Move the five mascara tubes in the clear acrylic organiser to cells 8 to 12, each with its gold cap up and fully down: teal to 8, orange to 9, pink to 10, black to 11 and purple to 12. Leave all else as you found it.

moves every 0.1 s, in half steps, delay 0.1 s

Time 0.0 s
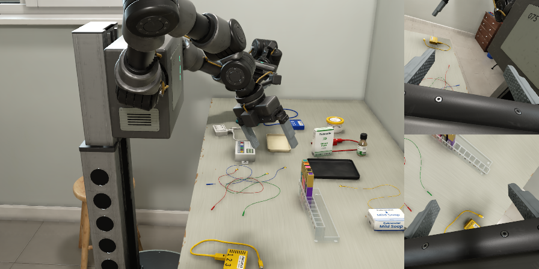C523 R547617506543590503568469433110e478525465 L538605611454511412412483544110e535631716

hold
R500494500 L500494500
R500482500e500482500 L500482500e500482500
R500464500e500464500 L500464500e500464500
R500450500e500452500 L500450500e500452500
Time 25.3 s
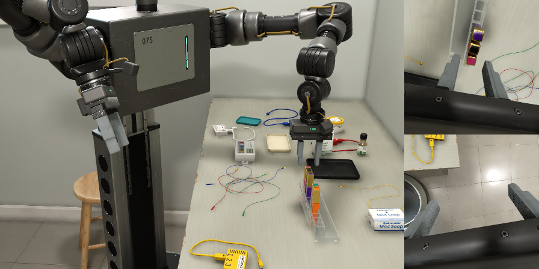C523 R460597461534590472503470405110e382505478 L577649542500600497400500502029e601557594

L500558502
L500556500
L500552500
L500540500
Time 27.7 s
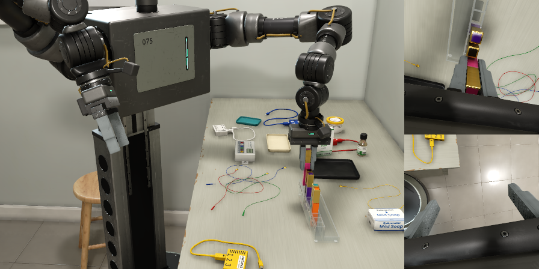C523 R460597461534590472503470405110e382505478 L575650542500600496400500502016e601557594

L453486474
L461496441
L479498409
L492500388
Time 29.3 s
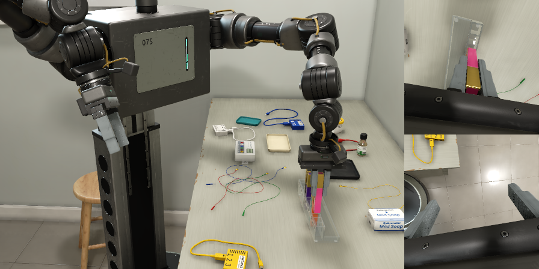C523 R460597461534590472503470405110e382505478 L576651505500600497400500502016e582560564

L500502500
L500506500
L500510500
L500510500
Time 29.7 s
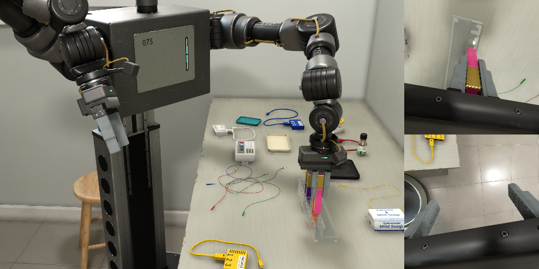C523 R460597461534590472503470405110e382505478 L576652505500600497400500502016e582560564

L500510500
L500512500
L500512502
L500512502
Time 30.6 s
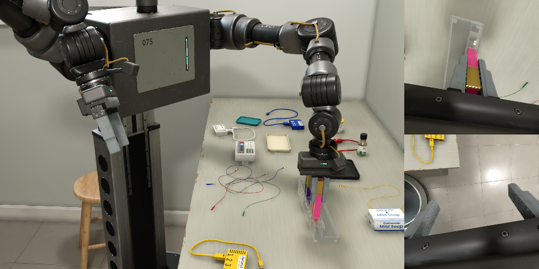C523 R460597461534590472503470405110e382505478 L576656505500600497400500502016e582563563

L500514500
L500526502
L500536502
L500538502
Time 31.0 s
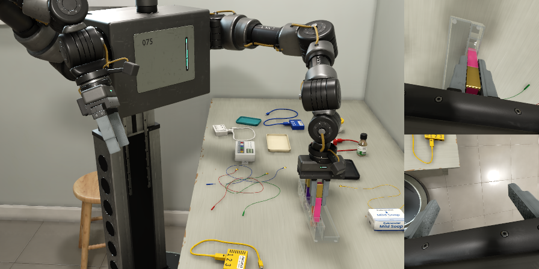C523 R460597461534590472503470405110e382505478 L576661505500600497400500502016e581566563

L500532500
L500522500
L500512500500500500521
L500504500
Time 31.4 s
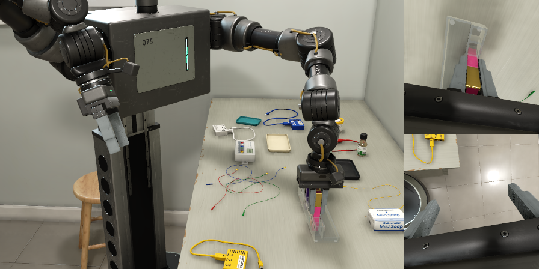C523 R460597461534590472503470405110e382505478 L576665505500600497400500502016e581569562

L500502500
hold
hold
hold
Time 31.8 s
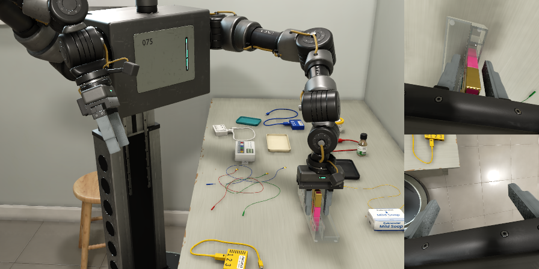C523 R460597461534590472503470405110e382505478 L576666505500600497400500502037e581570562

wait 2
L500488500
L500472500
L500446502
L499426506
L501424520
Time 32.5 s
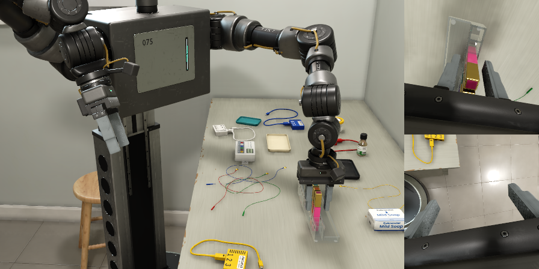C523 R460597461534590472503470405110e382505478 L576659505500600497400500502037e582563564

L501434540e529446540
L501458569
L501478589
L502494597
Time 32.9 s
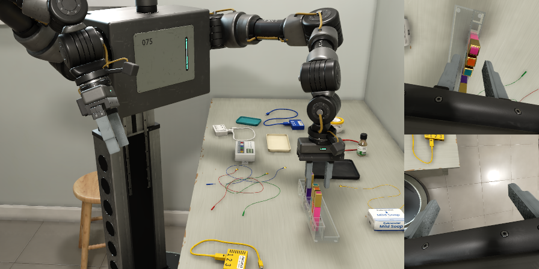C523 R459597461534590472503470405110e382505478 L576647514500600497400500502037e590555574

L502498593
L500500579
L500500563
L501500542
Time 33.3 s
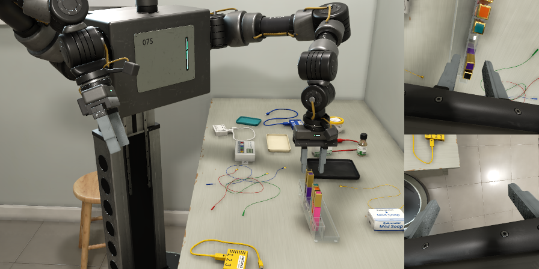C523 R460597461534590472503470405110e382505478 L577647531500600497400500502037e597555587

L501500526
L498500514
L499500506
hold
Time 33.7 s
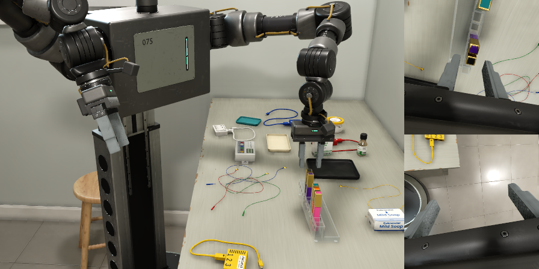C523 R460597461534590472503470405110e382505478 L577647536500600497400500502037e599555590

hold
L500508500
L500518500500500500492
L500536500
L502550500
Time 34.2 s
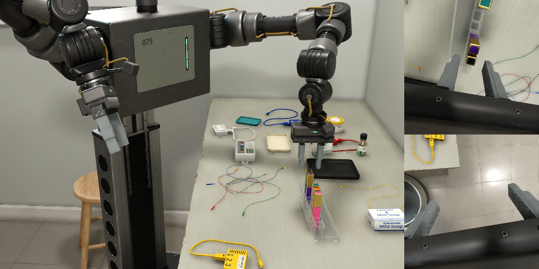C523 R460597461534590472503470405110e382505478 L577649536500600497400500502033e599557590

L502560502
L500558500
L500550500
L500540500e501520494
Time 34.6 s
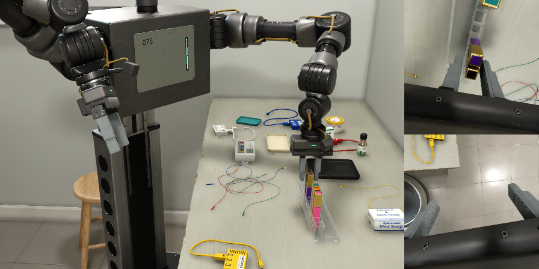C523 R460597461534590472503470405110e382505478 L577660536500600497400500502029e599565588

L498528500
L500516500
hold
hold
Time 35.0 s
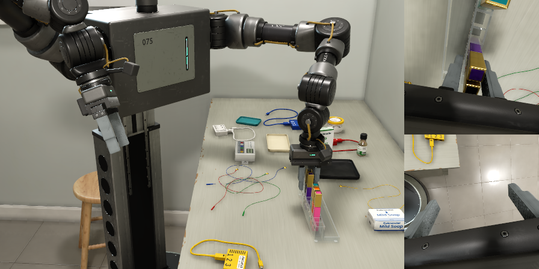C523 R460597461534590472503470405110e382505478 L577665536500600497400500502029e598567587

hold
L500500500500500500472
hold
hold
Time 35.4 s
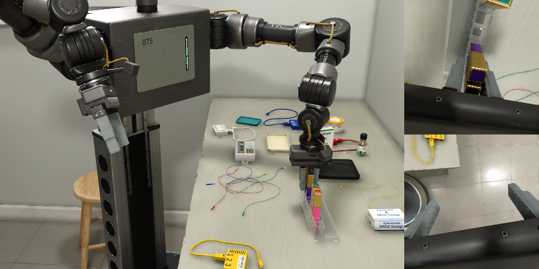C523 R460597461534590472503470405110e382505478 L577665536500600497400500502016e598567587

hold
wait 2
L500484502
L500466500
L500438500
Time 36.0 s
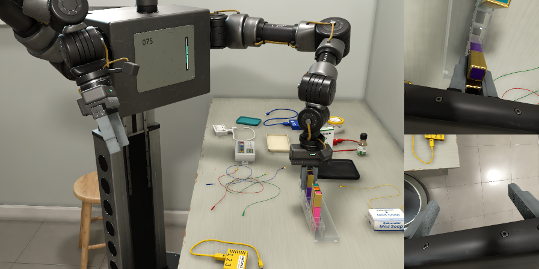C523 R460597461534590472503470405110e382505478 L577663536500600497400500502016e599565588

L496422499
L488428500
L476448501
L461472491
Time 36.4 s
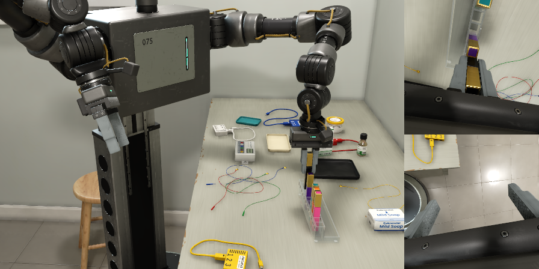C523 R460597461534590472503470405110e382505478 L575649536500600497400500502016e599556589

L453488476
L461496443
L477498408
L492500386
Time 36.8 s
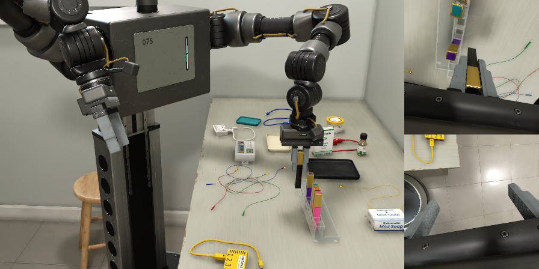C523 R460597461534590472503469405110e382505478 L568648526500600497400500502016e593556578

L499502381
L504502388
L510504403
L528510435
